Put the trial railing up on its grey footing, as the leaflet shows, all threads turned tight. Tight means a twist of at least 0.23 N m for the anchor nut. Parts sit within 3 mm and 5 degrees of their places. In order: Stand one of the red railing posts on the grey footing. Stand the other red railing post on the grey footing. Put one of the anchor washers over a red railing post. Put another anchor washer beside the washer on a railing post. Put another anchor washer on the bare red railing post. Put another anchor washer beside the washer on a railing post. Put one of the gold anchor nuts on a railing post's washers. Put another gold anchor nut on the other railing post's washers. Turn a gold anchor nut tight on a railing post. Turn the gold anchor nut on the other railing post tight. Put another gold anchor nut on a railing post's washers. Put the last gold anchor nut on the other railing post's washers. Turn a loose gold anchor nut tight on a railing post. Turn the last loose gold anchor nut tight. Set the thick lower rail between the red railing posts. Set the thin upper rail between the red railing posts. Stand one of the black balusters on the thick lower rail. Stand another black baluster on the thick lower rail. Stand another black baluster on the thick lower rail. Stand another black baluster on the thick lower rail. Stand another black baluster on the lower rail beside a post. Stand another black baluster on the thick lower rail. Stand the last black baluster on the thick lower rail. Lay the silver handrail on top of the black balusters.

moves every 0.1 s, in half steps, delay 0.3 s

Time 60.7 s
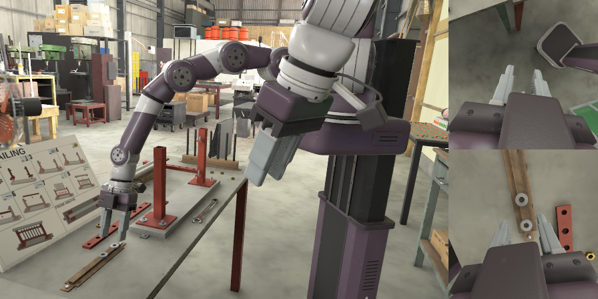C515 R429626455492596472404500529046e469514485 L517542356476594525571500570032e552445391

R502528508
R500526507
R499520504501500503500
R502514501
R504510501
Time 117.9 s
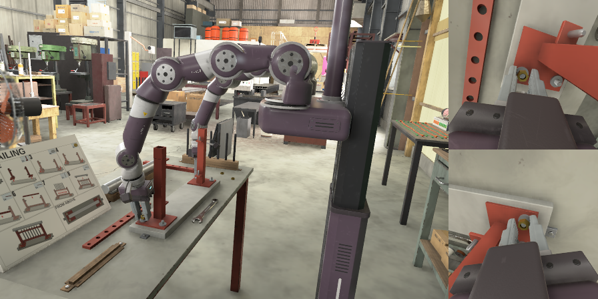C515 R476628606503596471492529595023e506516601 L441629494514596523599488492023e465512476

R503498499498388532500 L503498499485388473500
R503498499498390532500 L503498499485390473500
R501498498497398529492 L501498498483398474491
R501496498498438518500 L501498498491436484500
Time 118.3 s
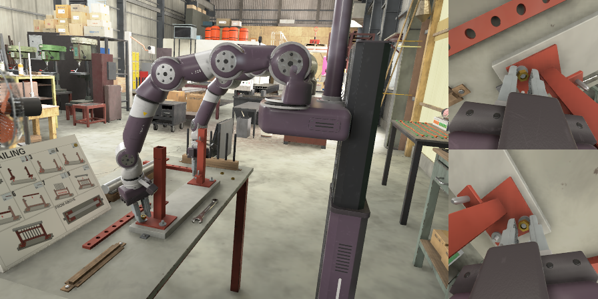C515 R476628606503596471417519553023e506516601 L441629494514596523565473571023e465512476

R503498499498480506500 L502498501498480496500
R503498499
R503498499501508498500 L502498501501508503500
R503498499502548487500 L502498501507548512500
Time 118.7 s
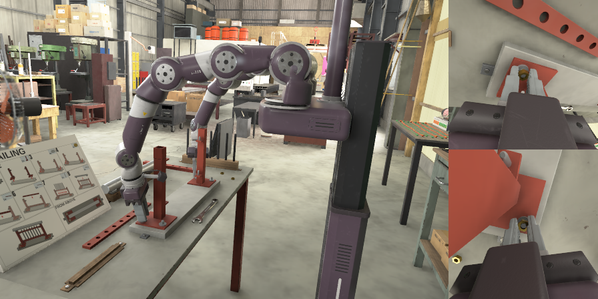C515 R476628606504596472401500487017e506516600 L441629494514596523499476597018e465512476

R503498499503590473500 L502498501514590522500
R503498499504608469497 L502498501518608527500
R503498499502610468500 L502498501518612527500
R504498498502610468500 L502498501518612527500
